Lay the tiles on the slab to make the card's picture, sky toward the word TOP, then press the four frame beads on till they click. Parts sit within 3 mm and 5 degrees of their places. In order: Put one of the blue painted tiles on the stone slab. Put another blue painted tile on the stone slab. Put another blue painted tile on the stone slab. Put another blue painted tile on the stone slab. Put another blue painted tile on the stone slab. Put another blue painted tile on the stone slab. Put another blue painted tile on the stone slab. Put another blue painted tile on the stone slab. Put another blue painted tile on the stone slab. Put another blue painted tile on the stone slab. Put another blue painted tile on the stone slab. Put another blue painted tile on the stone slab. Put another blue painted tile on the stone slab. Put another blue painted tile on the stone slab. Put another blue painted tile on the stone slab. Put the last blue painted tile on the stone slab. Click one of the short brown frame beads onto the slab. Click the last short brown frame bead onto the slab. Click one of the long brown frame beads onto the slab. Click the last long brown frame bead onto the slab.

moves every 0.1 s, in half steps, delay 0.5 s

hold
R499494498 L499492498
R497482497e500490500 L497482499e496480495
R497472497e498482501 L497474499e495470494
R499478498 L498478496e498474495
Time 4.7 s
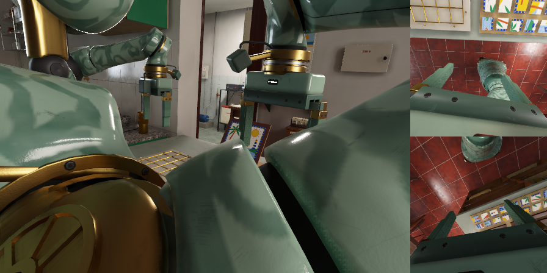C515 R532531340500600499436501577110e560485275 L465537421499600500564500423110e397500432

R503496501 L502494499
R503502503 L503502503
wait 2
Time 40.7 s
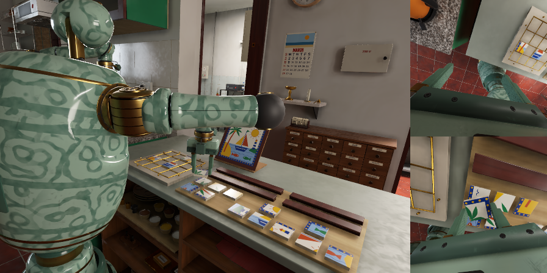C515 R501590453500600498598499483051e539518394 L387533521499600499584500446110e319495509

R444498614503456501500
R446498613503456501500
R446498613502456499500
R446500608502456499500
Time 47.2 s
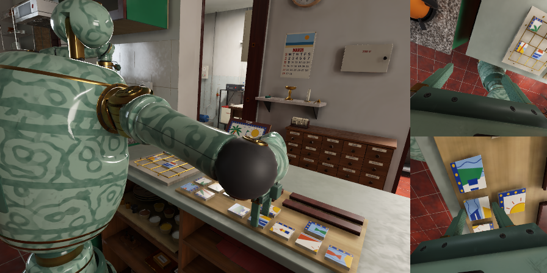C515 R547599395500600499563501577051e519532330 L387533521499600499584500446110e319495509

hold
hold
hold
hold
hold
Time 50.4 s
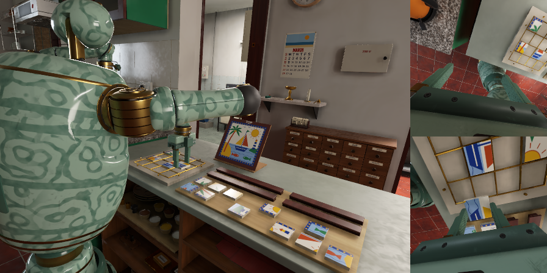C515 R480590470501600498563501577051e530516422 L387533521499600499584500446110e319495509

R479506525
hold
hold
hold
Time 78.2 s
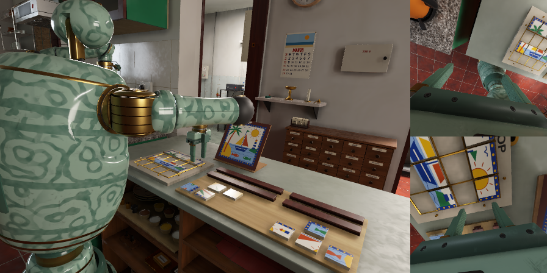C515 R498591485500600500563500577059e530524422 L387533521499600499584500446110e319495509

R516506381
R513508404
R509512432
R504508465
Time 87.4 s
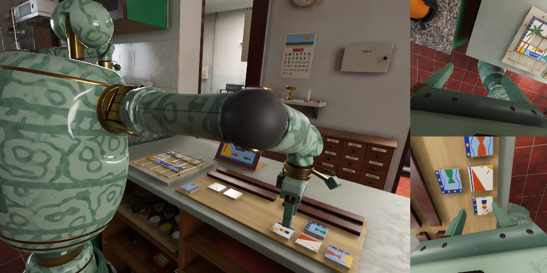C515 R565591382500600499446499416059e520514331 L387533521499600499584500446110e319495509

hold
hold
hold
R498500501
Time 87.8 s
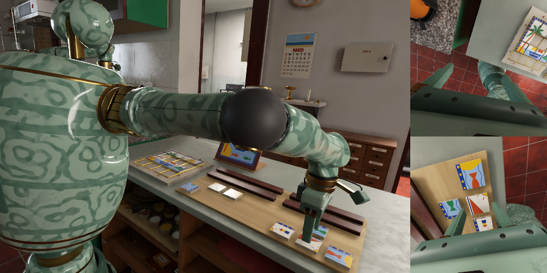C515 R573593373500600498437498422059e520514331 L387533521499600499584500446110e319495509

R499500503
hold
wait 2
R499518498
R498536496
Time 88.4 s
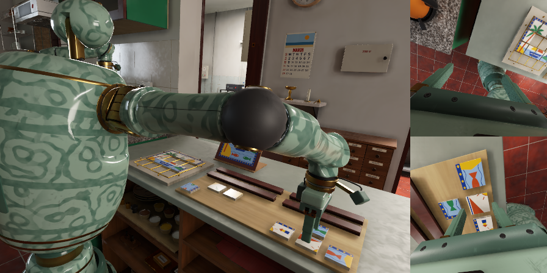C515 R572593373500600498437498422059e520514331 L387533521499600499584500446110e319495509

R499532498
R500518500
hold
R499500498
R499498498499502498487
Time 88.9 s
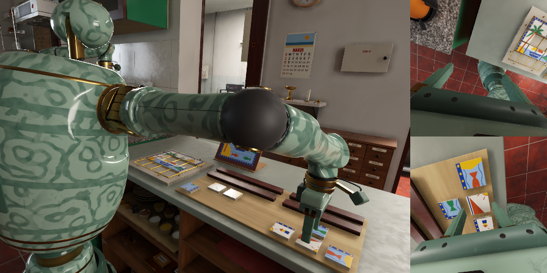C515 R572594373499600498437498422059e520514331 L387533521499600499584500446110e319495509

hold
R500498500500500500500
hold
R500500500500500500493
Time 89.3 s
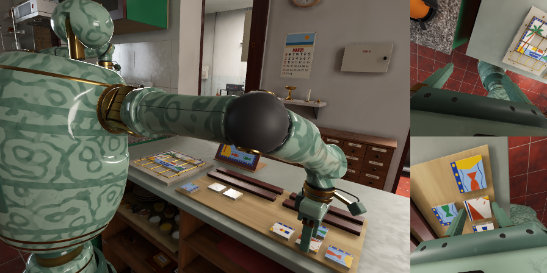C515 R572599373499600498437498422059e521515332 L387533521499600499584500446110e319495509

R500500500500500500504
hold
hold
hold
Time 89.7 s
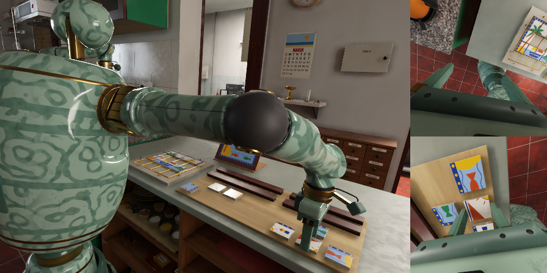C515 R572599373500600498437498423051e521515332 L387533521499600499584500446110e319495509

hold
R499484498
R495468502500498500500
R479458525500490500500
R460456551500480500500
R439470578500472500500e503504503
R425486596501466502500
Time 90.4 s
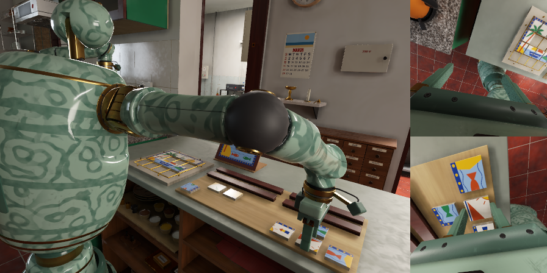C515 R572599373500600498437498423051e521515332 L387533521499600499584500446110e319495509

R421496602501464502500
R419500603501464502500
R419500603501462502500
R419498601501462502500
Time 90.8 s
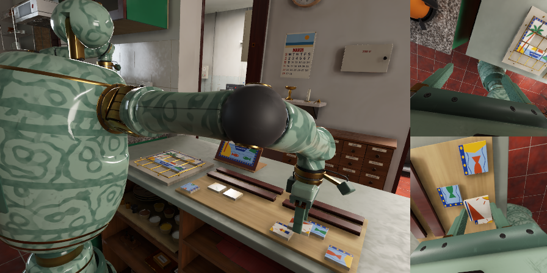C515 R566590381501600498445498416051e520513331 L387533521499600499584500446110e319495509

R419498601502464499500
R419498601502464499500
R419498603501464502500
R421498602501464502500e531546611
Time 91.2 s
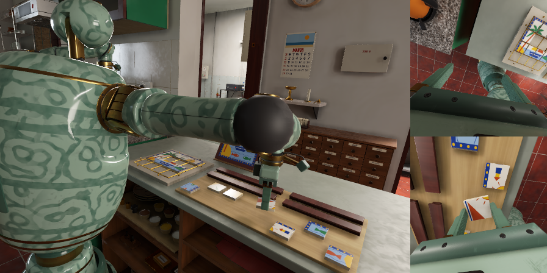C515 R549590404500600498470498405051e525516337 L387533521499600499584500446110e319495509

R421500602500462500500e524538619
R421498602500464500500e514532626
R420498600500464500500
R421498602502462499500
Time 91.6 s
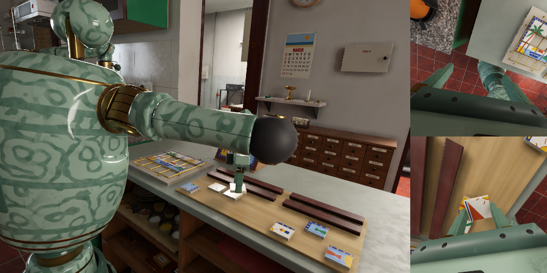C515 R531590426501600499498499400051e534526352 L387533521499600499584500446110e319495509

R423498601503464501500
R420498600501464502500
R420498600502464499500
R421498602502464499500
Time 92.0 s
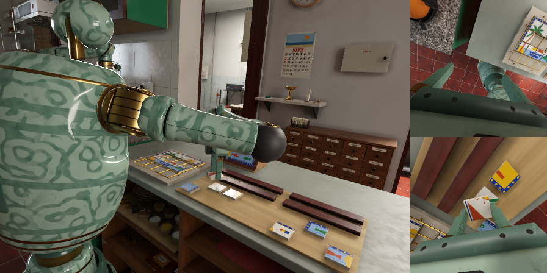C515 R514590449500600499526499403051e539535379 L387533521499600499584500446110e319495509

R424500598503464501500
R428504592503466501500
R444510574503472501500
R463512550501480502500
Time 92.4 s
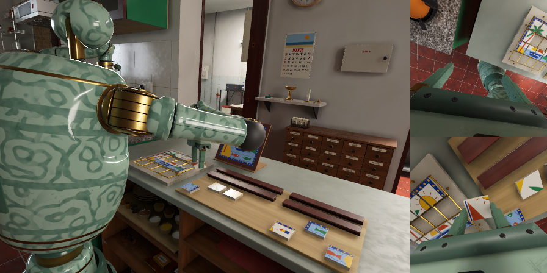C515 R496590472500600498552499414051e535538408 L387533521499600499584500446110e319495509

R482508524501488502500
R496502506
hold
R502500499
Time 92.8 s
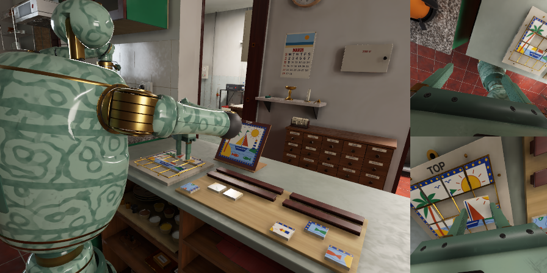C515 R480591493500600499572499431051e522537432 L387533521499600499584500446110e319495509

R500504500
R502520499
R502534499502502499500
R501530497
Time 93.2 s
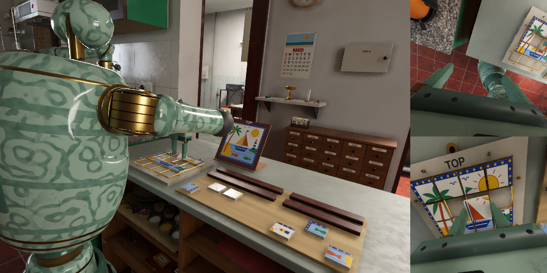C515 R476592498500600499578500437051e516537438 L387533521499600499584500446110e319495509

R499518498500500500510
R500506500500500500508
R500502500
hold
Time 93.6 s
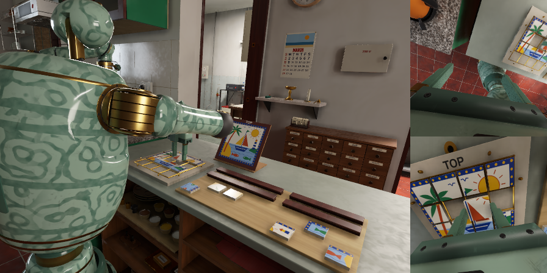C515 R476595498500600499577500437051e516538438 L387533521499600499584500446110e319495509

hold
hold
hold
hold
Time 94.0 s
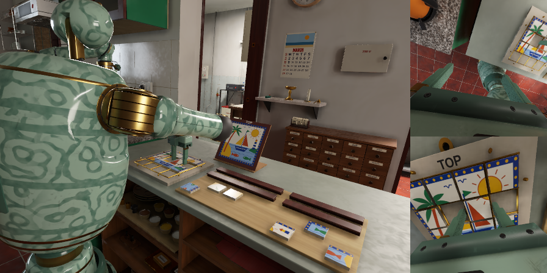C515 R476599498500600499577500436059e515541437 L387533521499600499584500446110e319495509

R501498497
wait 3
R499486498
R504470494
R522462470
R542466443
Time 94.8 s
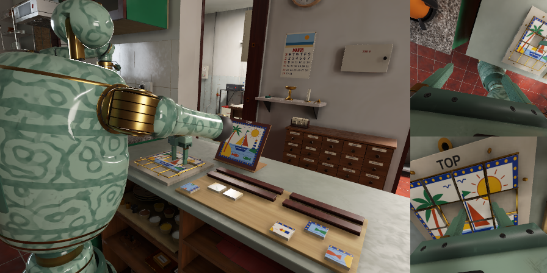C515 R477599497500600499577500436059e516541437 L387533521499600499584500446110e319495509

R565480420
R578490405
R582498396
R582500396
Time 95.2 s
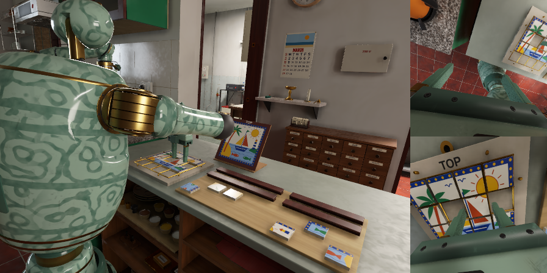C515 R477596497500600500577500436059e517539437 L387533521499600499584500446110e319495509

R581500399
R583500398
R582500396
R581502397
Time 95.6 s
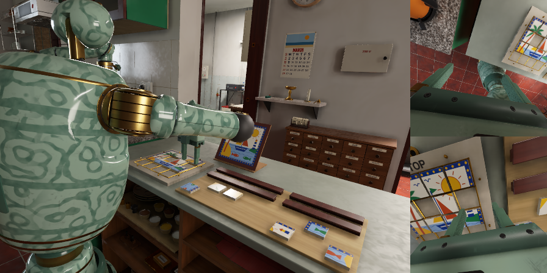C515 R492591478500600500577500436059e529536421 L387533521499600499584500446110e319495509

R580504400498500501500
R575504409
R559508427
R540512449
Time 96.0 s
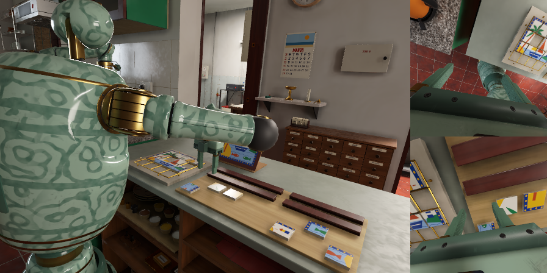C515 R508591459500600500577500436059e539533394 L387533521499600499584500446110e319495509

R520508476
R506502493
hold
hold
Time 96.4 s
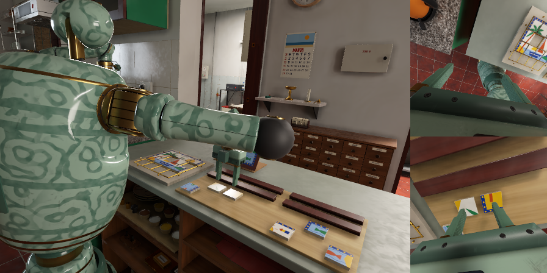C515 R527592435500600500577500436059e538529367 L387533521499600499584500446110e319495509

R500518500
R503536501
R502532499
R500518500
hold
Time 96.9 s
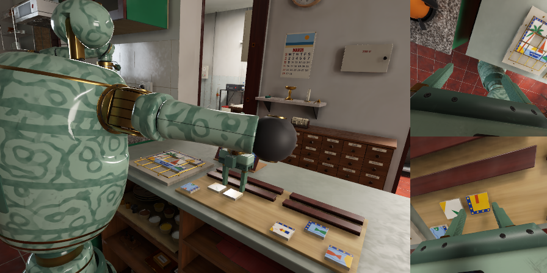C515 R531593430500600499577499436059e537528360 L387533521499600499584500446110e319495509

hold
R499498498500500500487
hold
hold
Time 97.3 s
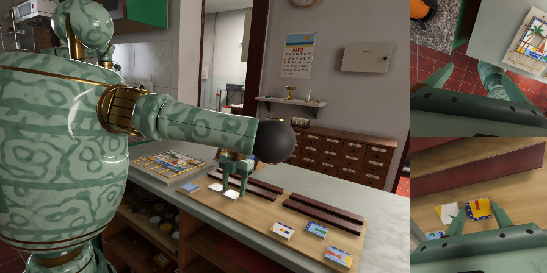C515 R531599430500600499577499436059e537529360 L387533521499600499584500446110e319495509

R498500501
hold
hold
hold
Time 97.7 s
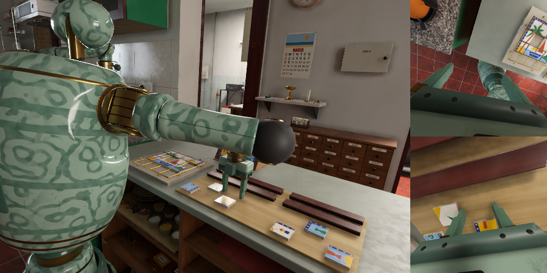C515 R531600430500600499577499436057e537530361 L387533521499600499584500446110e319495509

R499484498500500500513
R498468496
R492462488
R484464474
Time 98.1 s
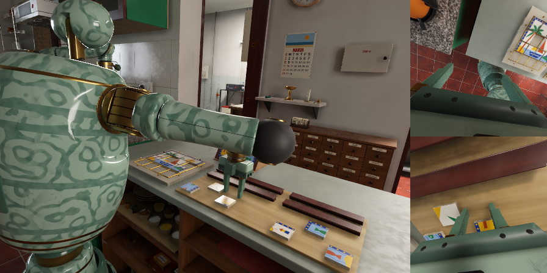C515 R531600431500600499577499436046e537530361 L387533521499600499584500446110e319495509

R475478459
R468494449
R471506456500498500500
R480510470
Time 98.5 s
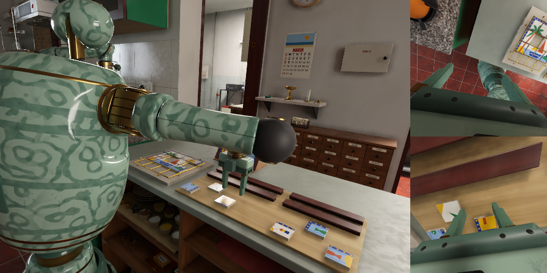C515 R531595430500600499577499437059e537529360 L387533521499600499584500446110e319495509

R491508484
R498502495
hold
hold
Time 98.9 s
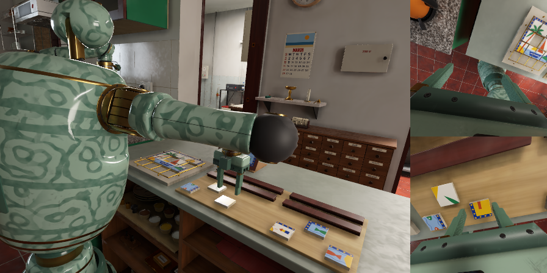C515 R525592421501600499577499437059e534525352 L387533521499600499584500446110e319495509

R499518498500498500500
R499536498500496500500
R501532497
R501516497
R500506500
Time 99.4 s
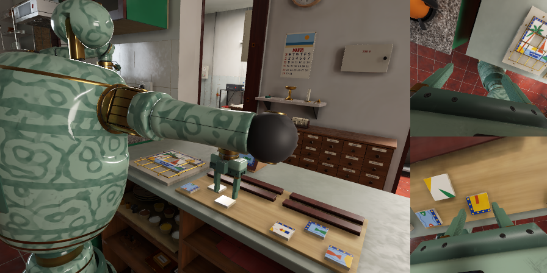C515 R523593418501600499578499437059e532524348 L387533521499600499584500446110e319495509

hold
hold
R500500500500500500487
hold
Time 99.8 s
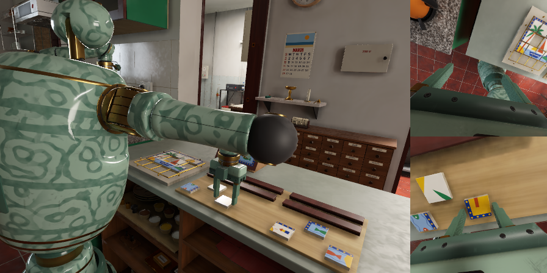C515 R523599418500600499579499439059e532525349 L387533521499600499584500446110e319495509

R499498498
hold
hold
R500500500500500500493
